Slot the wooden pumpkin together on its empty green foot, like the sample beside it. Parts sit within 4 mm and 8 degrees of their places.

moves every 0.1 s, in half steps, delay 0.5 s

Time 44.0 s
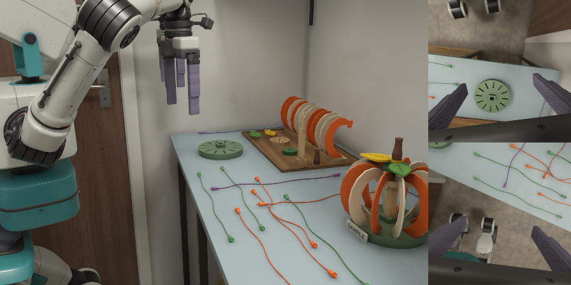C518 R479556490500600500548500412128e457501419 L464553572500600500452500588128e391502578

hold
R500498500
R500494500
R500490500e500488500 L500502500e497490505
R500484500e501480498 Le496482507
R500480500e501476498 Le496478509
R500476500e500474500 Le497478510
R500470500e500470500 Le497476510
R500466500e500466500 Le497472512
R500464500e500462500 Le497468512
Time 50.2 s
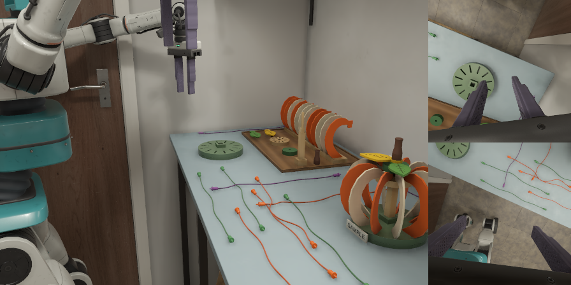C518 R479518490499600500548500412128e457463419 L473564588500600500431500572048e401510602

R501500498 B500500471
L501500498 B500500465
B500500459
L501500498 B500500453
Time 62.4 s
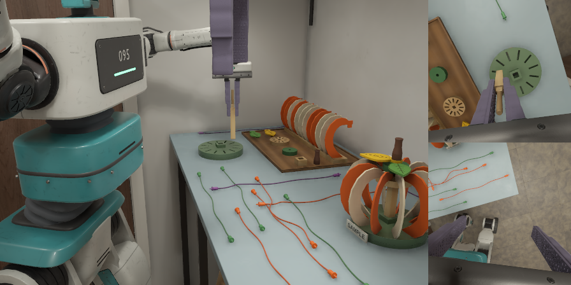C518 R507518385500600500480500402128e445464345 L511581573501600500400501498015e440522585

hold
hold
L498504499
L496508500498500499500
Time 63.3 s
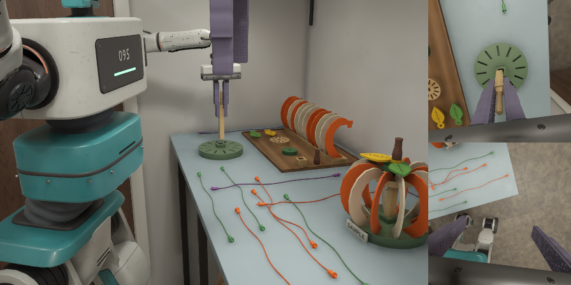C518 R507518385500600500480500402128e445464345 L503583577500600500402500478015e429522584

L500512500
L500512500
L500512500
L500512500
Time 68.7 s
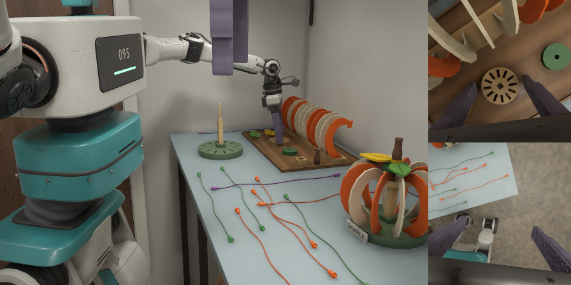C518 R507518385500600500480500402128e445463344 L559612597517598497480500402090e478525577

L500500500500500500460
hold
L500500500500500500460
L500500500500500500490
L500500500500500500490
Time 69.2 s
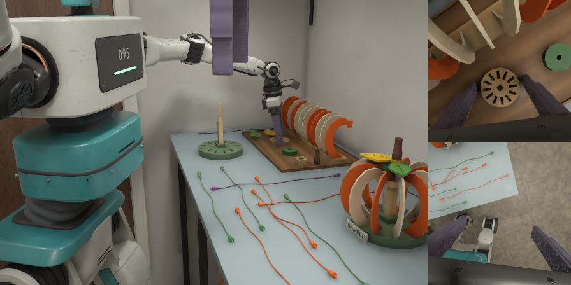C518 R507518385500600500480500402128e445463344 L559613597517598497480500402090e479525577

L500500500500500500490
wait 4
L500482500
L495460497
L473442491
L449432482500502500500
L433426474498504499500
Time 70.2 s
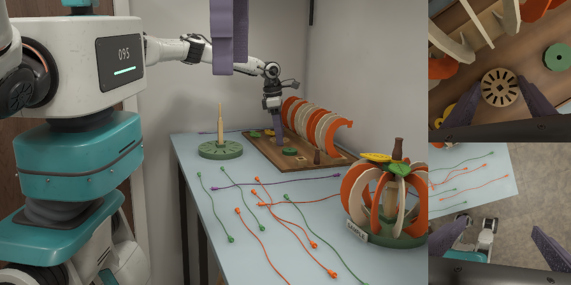C518 R507518385500600500480500402128e445463344 L559613597517598497480500402072e479525577

L421424470497506501500
L417424469498506504500
L416426468499506502500
L416426468499506502500e423512503
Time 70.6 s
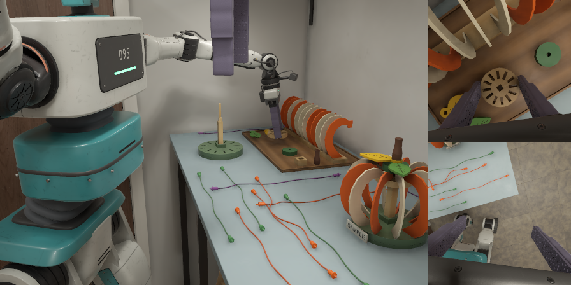C518 R507518385500600500480500402128e445463344 L555604596517598497480501402072e474523579

L414426467
L415430465496504503500
L414436467496506503500
L417452469499506502500
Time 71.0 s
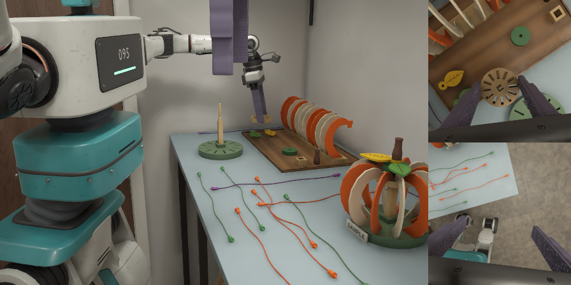C518 R507518385500600500480500402128e445463344 L539587590518598497476501403072e454521585

L425472470499506502500e445514489
L444494477e456516490
L467508486
L485508495
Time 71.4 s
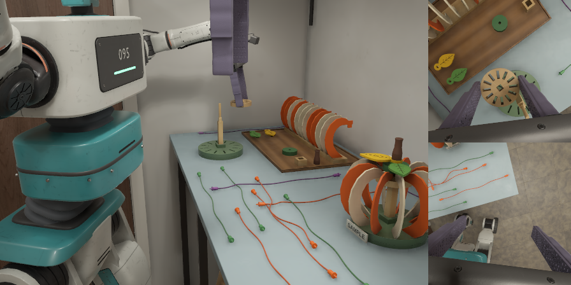C518 R507518385500600500480500402128e445463344 L520572583518598496473501404072e437524585

L495504497
hold
hold
L498508499
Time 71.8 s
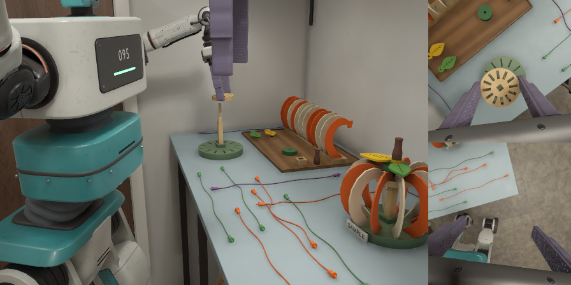C518 R507518385500600500480500402128e445464345 L506567578518598495470501404072e425527583

L494516499
L494522499
L497524501
L500524500
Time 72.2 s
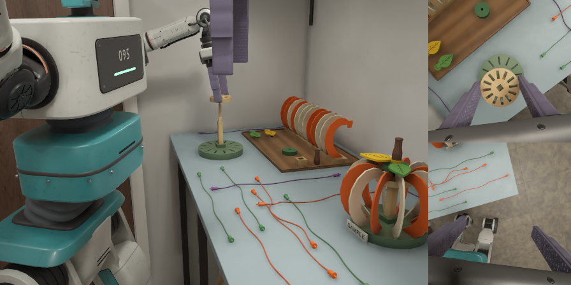C518 R507518385500600500480500402128e445464345 L505568577517598495470500405072e423527583

L500524500
L500524500
L500524500
L500524500e495508497
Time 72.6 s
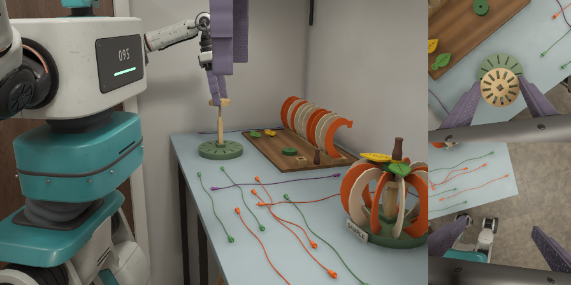C518 R507518385500600500480500402128e445464345 L504571577517598495470500405072e421527582

L500524500e495510497
L500524500
L500526500
L500524500
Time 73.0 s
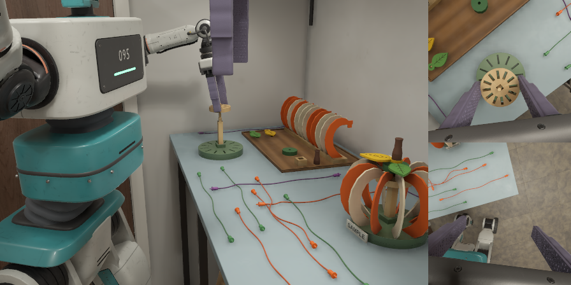C518 R507518385500600500480500402128e445464345 L504577577517598495470500405072e420527582

L500520500
L500512500
hold
hold
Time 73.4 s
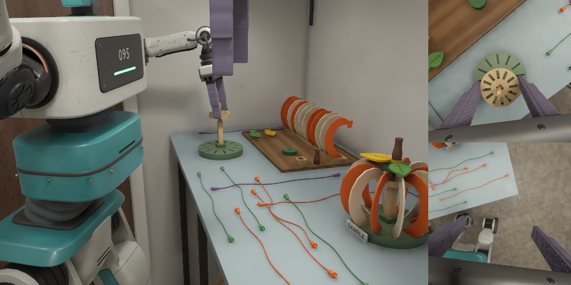C518 R507518385500600500480500402128e445463344 L504583577517598495470500405072e418528581

L500502500500500500512
hold
hold
hold
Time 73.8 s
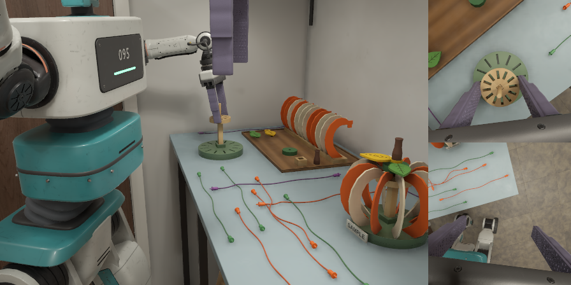C518 R507518385500600500480500402128e445463344 L504586577517598495470500405072e418528581

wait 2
L497488501
L496472503
L503464499500498500500
L517468493500496500500
L544476483499492502500e552494516
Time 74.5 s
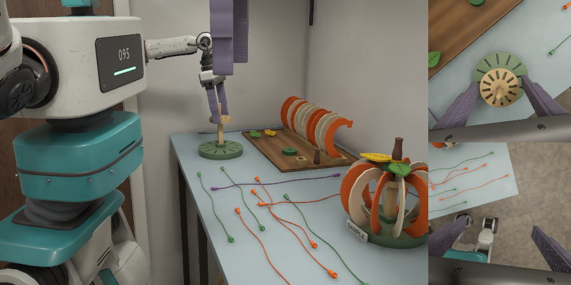C518 R507518385500600500480500402128e445463344 L504586577517598495470500405084e418528581

L575484474498486504500e587494522
L599490466501484503500
L610492462501482503500
L612492461501482503460
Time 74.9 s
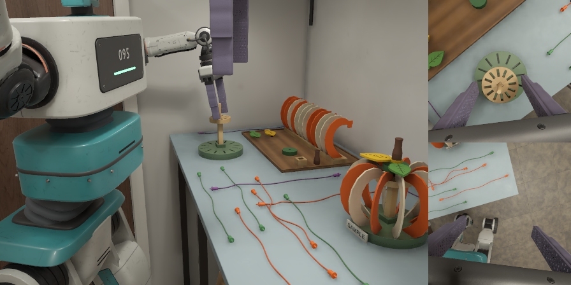C518 R507518385500600500480500402128e445463344 L504581577517598495471500404084e418528581

L612492461499482502460
L612494461500482500460
L612494461500482500460
L612494461502482501465
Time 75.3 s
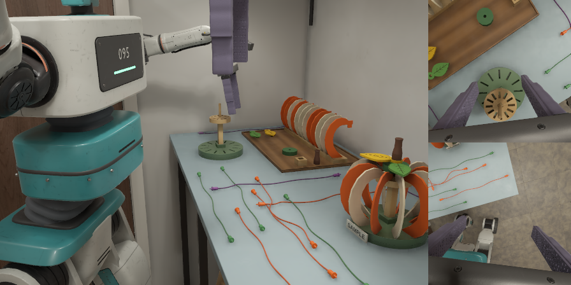C518 R507518385500600500480500402128e445463344 L519577572516599496479499402084e435525585

L614494462502482501500
L614494462500482500500e610484438
L614494462500482500500e605482426
L611492465503482499500e599484415
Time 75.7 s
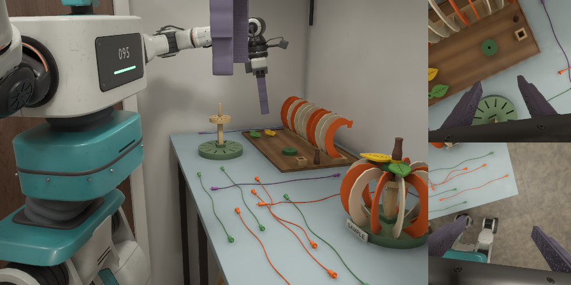C518 R507518385500600500480500402128e445463344 L543576563513599498493499400059e462520583

L603496468503484499500
L584502474503486499500
L556510485501490498500
L529512494501494498500
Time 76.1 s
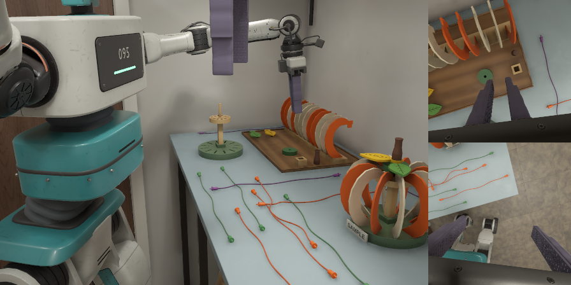C518 R507518385500600500480500402128e445463344 L571574553511599500509499400024e493516567

L511506501
hold
hold
L501500503
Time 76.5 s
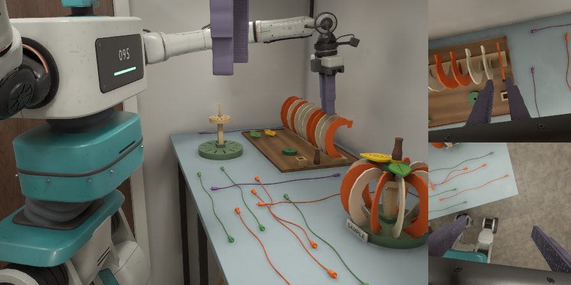C518 R507518385500600500480500402128e445463345 L589574546510600502520500402024e508515551

hold
hold
L504516502
L507534504
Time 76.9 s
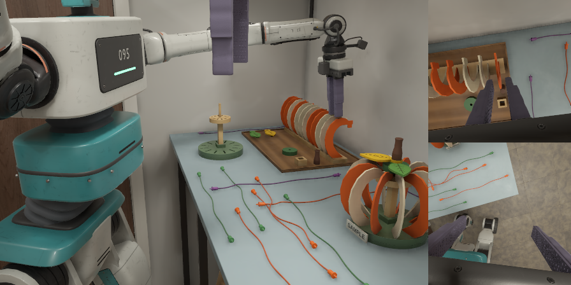C518 R507518385500600500480500402128e445463345 L593576545510599502522500403024e511515546

L507544504
L505544503
L504540500
L503532499
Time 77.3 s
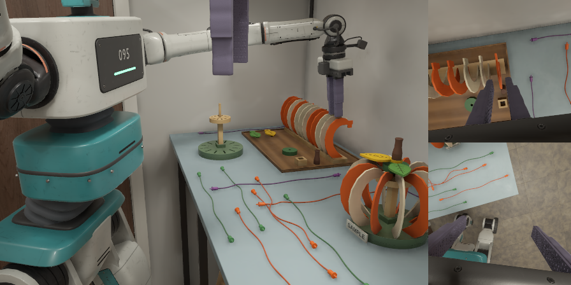C518 R507518385500600500480500402128e445463345 L593576545510599502522500402024e511516546

L502518501
L502506501
hold
L500500500500500500476
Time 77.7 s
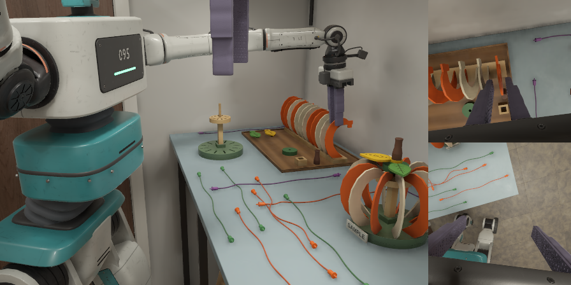C518 R507518385500600500480500402128e445463345 L594584546510599502522500402024e512519545

hold
hold
hold
hold
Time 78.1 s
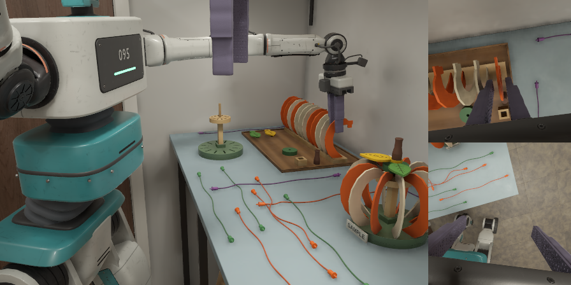C518 R507518385500600500480500402128e445463345 L594589546510599502522500402024e512521544

hold
hold
hold
L500486500
L500472500
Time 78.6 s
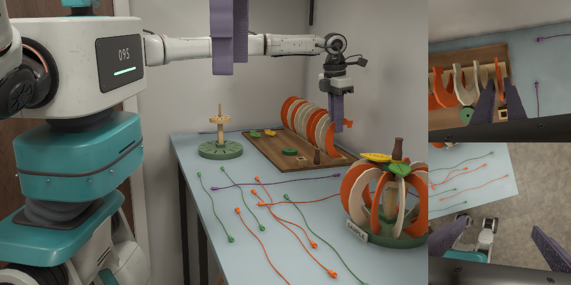C518 R507518385500600500480500402128e445463345 L594589546510599502522500402007e512521544

L498464499
L494460499500498500500
L482462500
L469464500500498500500
L446466501498496499500
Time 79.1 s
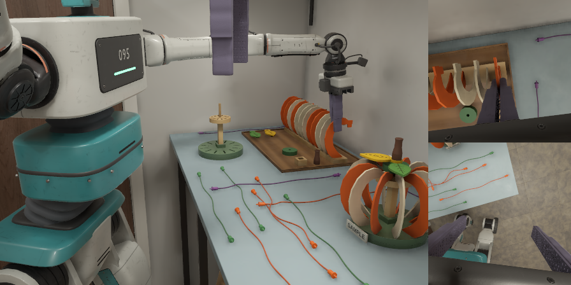C518 R507518385500600500480500402128e445463345 L595588546510599502522500402003e512521544

L422470500496494500500
L398480504496490500500
L383488507496486503500
L377498516498484504500
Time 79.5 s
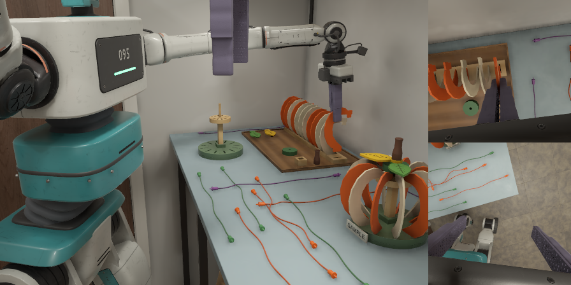C518 R507518385500600500480500402128e445463345 L592578546511599503523500403003e509516550

L379506521498484504500
L379508524498482504500
L377508525500482504500
L377508525500482504500
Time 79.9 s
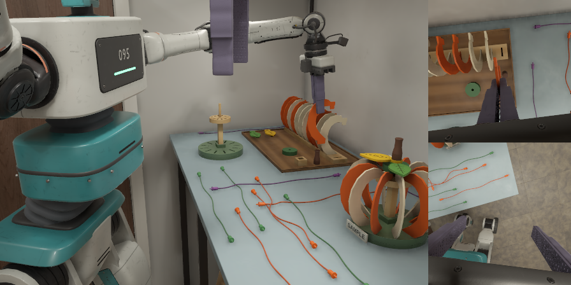C518 R507518385500600500480500402128e445463344 L574573547512599502529498404003e492517569

L379510525500482504500
Re501500498 L379510525500482504500e389520517
L379508525499482502500
L379508524499482502500
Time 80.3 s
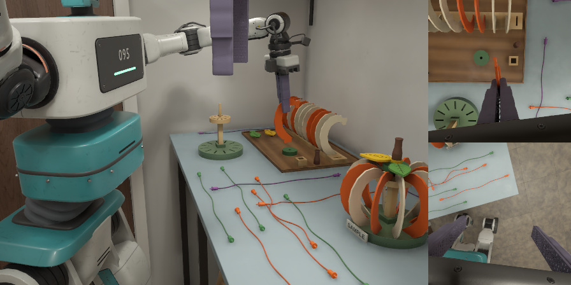C518 R507518385499600500480500402128e445463344 L551573551511599503539498408003e475519579

L381510524501482503500e382524487
L390512524501482503500e382514478
L405512525499484502500e392496470
L435514519499488502500e424494474
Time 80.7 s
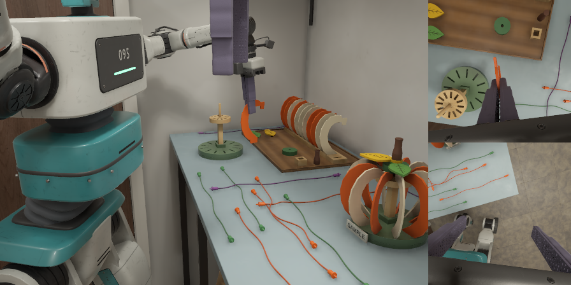C518 R507518385500600500480500402128e445463344 L521575557510599505553499415003e445524586

L465518512499492502500
L487514505
hold
L498500499502500501500
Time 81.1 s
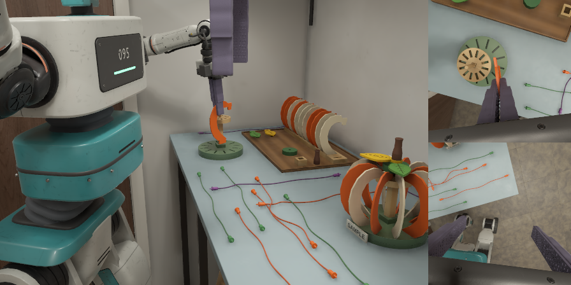C518 R507518385500600500480500402128e445463344 L497577562509599507564499423003e418527581

hold
hold
L501500503
L500504504
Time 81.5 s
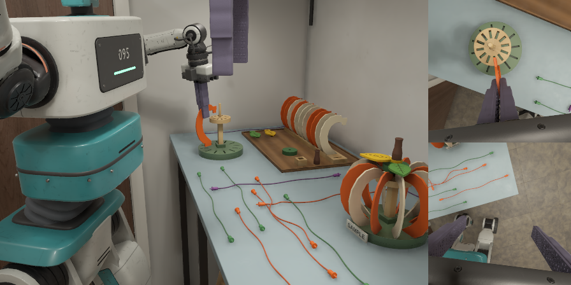C518 R507518385500600500480500402128e445464344 L490580565508599507567499426003e413526579

L502508505
L501508507
L502510505
L501510503
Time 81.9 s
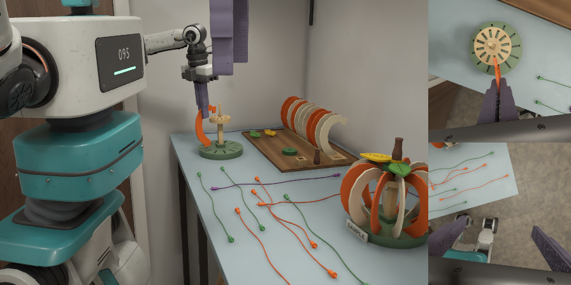C518 R507518385500600500480500402128e445463344 L490580565508599507567500426003e413526579

L499510502
L498512499
L501512498
L500510500
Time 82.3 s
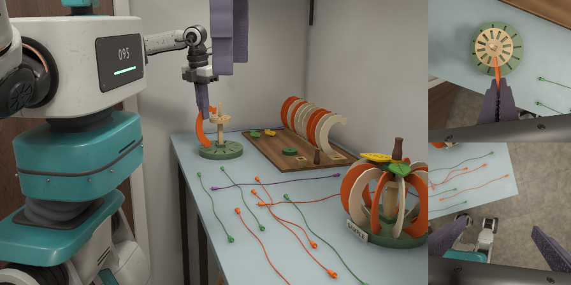C518 R507518385500600500480500402128e445463344 L490581566507599507567500426003e413526579

L500510500
L500512500
L500512500
L500510500
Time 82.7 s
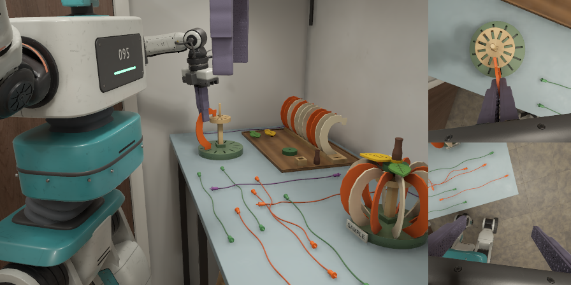C518 R507518385500600500480500402128e445463344 L490584566508599507567500426003e412526579

L500508500
Le496508498
hold
hold
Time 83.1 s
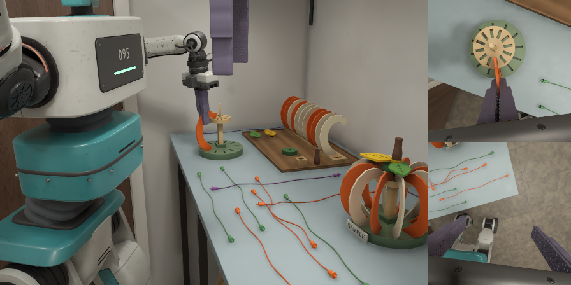C518 R507518385500600500480500402128e445463344 L490587566508599507567500426003e412526579

L500500500500500500517
hold
hold
hold
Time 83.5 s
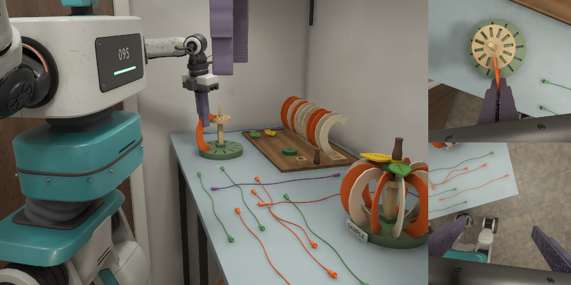C518 R507518385500600500480500402128e445463344 L490588566508599507567500426003e412526579

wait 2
L500494500
L498472499
L497452496e501504503
L496444494
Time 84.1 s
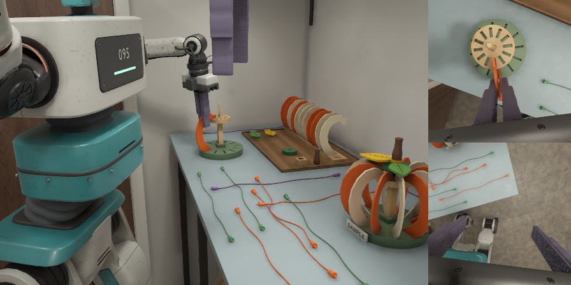C518 R507518385500600500480500402128e445463344 L490588566508599507567500426019e412526579

L503448495500502500500e513486506
L521462494500504500500e530472512
L546476493500508500500
L581486493500512500500
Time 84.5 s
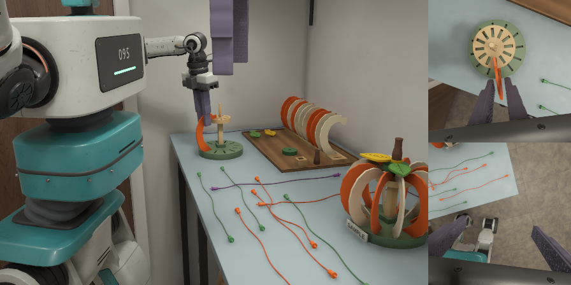C518 R507518385500600500480500402128e445463344 L490585566508599507567500426020e412526579

L609494491499516502504
L622498488500516500500
L624498487501516498500
L626498488501518498500
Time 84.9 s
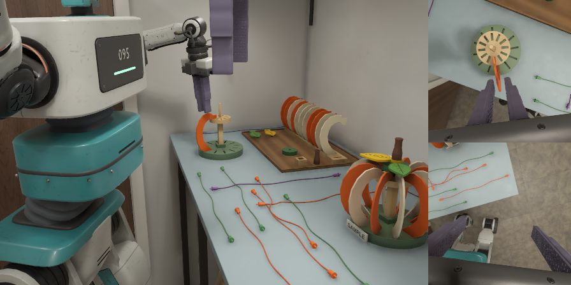C518 R507518385500600500480500402128e445463344 L492574564508599507566500425020e418522581

L627500491501518498500
L625500490501518498500
L626500488501518498500
L628498489499518497500
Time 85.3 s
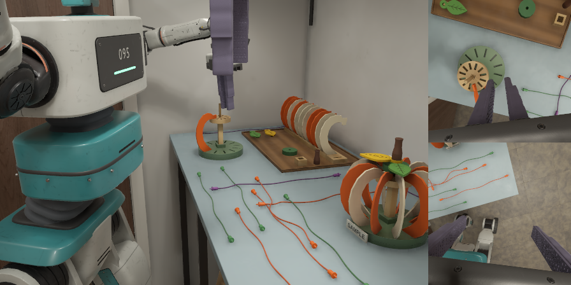C518 R507518385500600500480500402128e445463344 L516573562508600506557500418024e445520586

Re499500502 L627498491500516496500e602494450
L627500491502516496500
L624498492502518496500
L613502493502516496500
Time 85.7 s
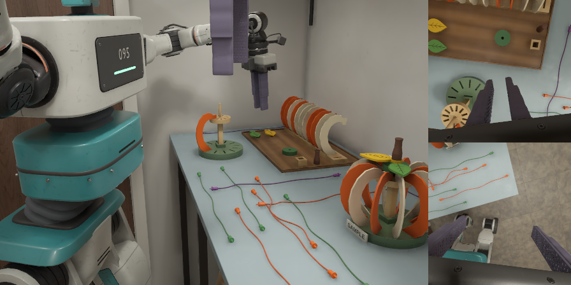C518 R507518385500600500480500402128e445463344 L543572559508600504545500411024e472520580

L600502495502514496500
L574508498504510497500
L548514501504508497500
L525510503
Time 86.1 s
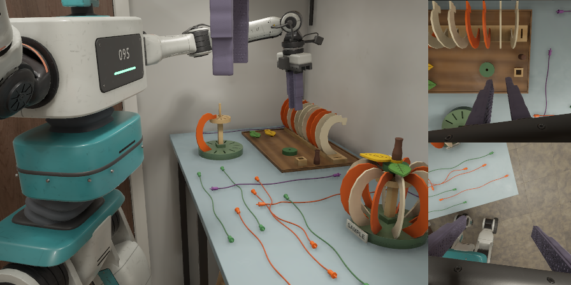C518 R507518385500600500480500402128e445463344 L570573556508600502533499406024e495519566

L509504504
hold
L501500503501500498500
hold
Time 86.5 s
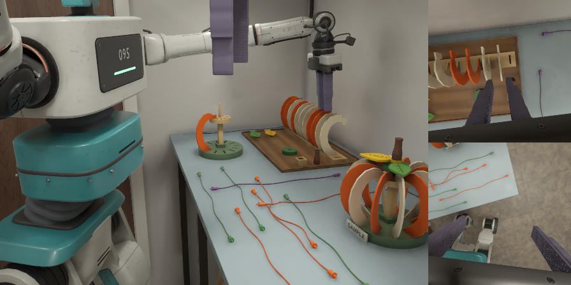C518 R507518385500600500480500402128e445463344 L588574554509600502525499403024e508518552

hold
L500516500
L503534499
L504546500
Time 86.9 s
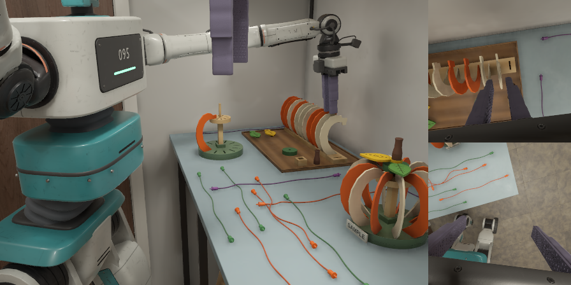C518 R507518385500600500480500402128e445463344 L591575554510599502523500403024e510518548

L506546501
L504542500
L504534500
L502518501
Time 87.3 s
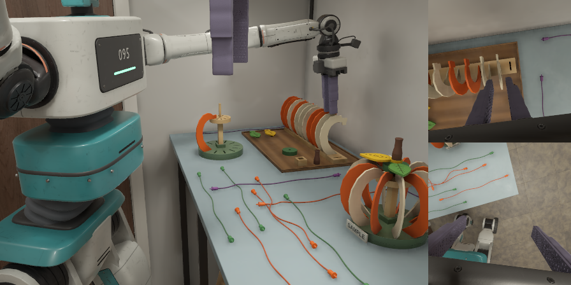C518 R507518385500600500480500402128e445463344 L591576554511599502523500403024e510519549

L500506500
hold
L500500500500500500476
hold
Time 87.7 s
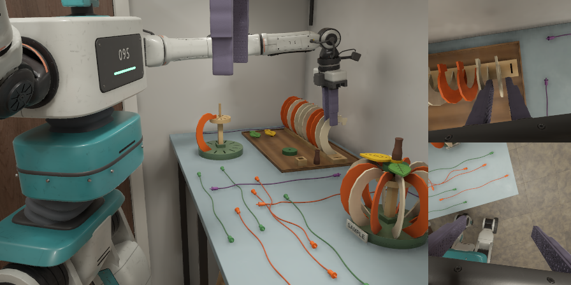C518 R507518385500600500480500402128e445463344 L592586554510599502523500403024e510523548

hold
hold
hold
hold
hold
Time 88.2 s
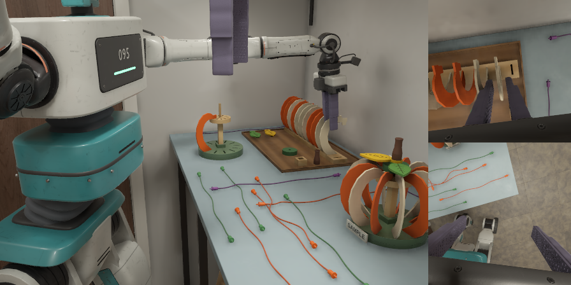C518 R507518385500600500480500402128e445463344 L592589554510599502523500403024e510524548

hold
L500486500
L500472500
L497464501500498500500
L493464501500496500500
